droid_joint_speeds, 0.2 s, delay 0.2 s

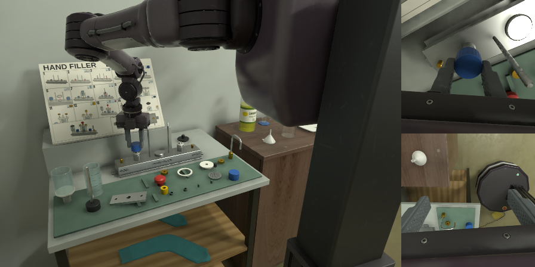R joints 152 58 -146 115 -79 26 -151, 420 -332 363, -1 0 -100, -96 -26 1, 110. L joints 80 46 -104 71 -68 0 94, 539 333 105, 0 1 -100, -37 -93 0, 37. Torso joints 840. Camera -404 382 531, 88 -28 -39, -31 -95 1

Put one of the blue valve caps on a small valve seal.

[0.00, 0.00, 0.00, 0.00, 0.00, 0.00, 0.00, 0.00, -0.08, -0.06, -0.01, -0.10, 0.08, 0.00, -0.03, 0.71, 0.000]
